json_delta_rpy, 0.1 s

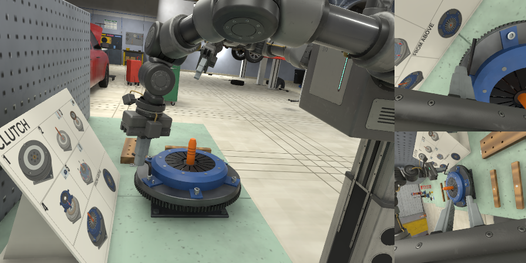R 505 -276 319, 23 78 -58, 16 -62 -77, 24. L 623 167 127, 13 1 -99, -79 -60 -11, 0. Base. Camera 499 788 406, -2 -96 -29, -99 -2 12

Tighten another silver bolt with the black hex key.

{"left": {"position": {"x": -10.0, "y": -4.7, "z": 0.0}, "rotation": {"roll": -1.9, "pitch": 1.1, "yaw": -0.6}}}
